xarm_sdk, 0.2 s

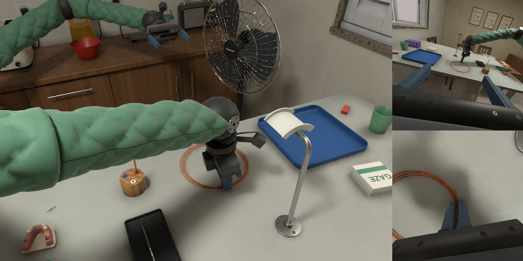R 851 -373 893, 12 0 -99, 3 -100 0, 6. L 809 164 1076, 21 -97 -7, -98 -21 1, 110. Camera 687 -840 1438, 15 78 -61, 98 -22 -3
right.set_servo_cartesian([850.8, -372.7, 893.4, -180.0, -6.9, 1.9])
right.set_gripper_position(49)
left.set_servo_cartesian([808.7, 163.8, 1075.6, 174.6, -85.9, -72.3])
left.set_gripper_position(850)

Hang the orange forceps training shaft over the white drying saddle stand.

right.set_servo_cartesian([850.7, -370.0, 904.8, -180.0, -6.9, 2.0])
right.set_gripper_position(18)
left.set_servo_cartesian([808.8, 163.7, 1075.6, 175.4, -85.9, -73.1])
